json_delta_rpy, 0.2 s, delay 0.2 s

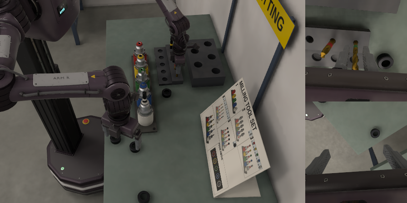R 454 -359 311, -1 0 -100, 98 -20 -1, 110. L 534 251 83, 0 0 -100, 33 -95 0, 26. Base. Camera 696 -850 1174, -17 61 -78, 97 25 -1

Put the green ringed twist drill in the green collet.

{"left": {"position": {"x": -0.3, "y": -0.3, "z": -1.1}, "rotation": {"roll": 0.0, "pitch": 0.1, "yaw": 0.0}}}
